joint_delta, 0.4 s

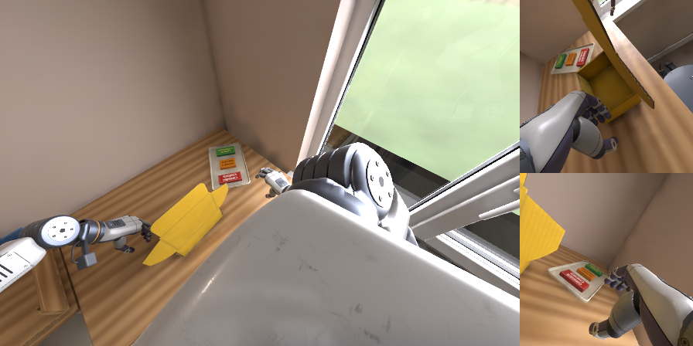R joints -50 -3 27 128 39 -13 -11, 291 -391 123, 52 -7 -85, 77 -40 50, 75, tips 15 2 124, 21 92 126, 4 92 125, -12 93 122, -27 94 107. L joints 83 23 -112 84 107 -47 -42, 502 31 145, -5 21 -98, 8 97 21, 34, tips 15 -22 125, 21 -71 125, 4 -71 126, -12 -72 122, -27 -74 109. Torso joints 856. Base. Head -56 54. Camera 90 -64 738, 33 -49 -81, -83 -55 0

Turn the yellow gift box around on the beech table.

R502495499503495497498501t500500500r500500500l500500500 L498503501498502499495501t500500500i500500500m500500499r500500500l500500500 B488442513
